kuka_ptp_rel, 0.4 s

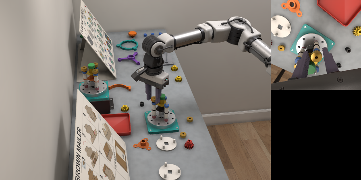R joints 76 102 -87 98 -78 91 -22, 707 -225 927, 0 0 -100, 70 -71 0, 31. Torso joints 580. Base. Camera 900 930 1740, -9 -83 -55, -99 12 -3

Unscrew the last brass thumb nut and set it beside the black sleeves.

PTP_REL {A1 0.03, A2 3.18, A3 -2.88, A4 -0.60, A5 2.76, A6 -2.88, A7 44.84}
GRIP(28.6)
